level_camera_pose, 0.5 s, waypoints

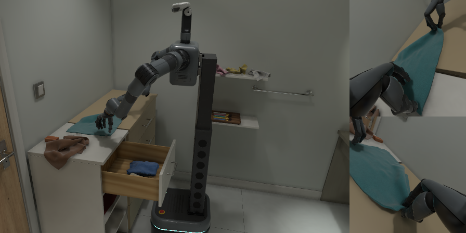R -362 746 1884, -14 99 -2, -98 -14 -14, 2, tips 16 32 125, 24 50 125, 6 51 126, -13 47 121. L -393 745 1564, -3 100 3, 73 4 -68, 52, tips 17 -12 123, 27 -81 125, 6 -81 124, -16 -81 121. Base. Camera 1735, 2 38 92, 100 -5 0
R409687721486599498402486486002t500500500i500500500m500500500r500500500 L402686641497600503573504432052t500500500i500500500m500500500r500500500 B500500500

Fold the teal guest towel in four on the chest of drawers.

R409687721486599498402486486000t503527491i499487495m500491495 L401688641497600502573504432052m500499500
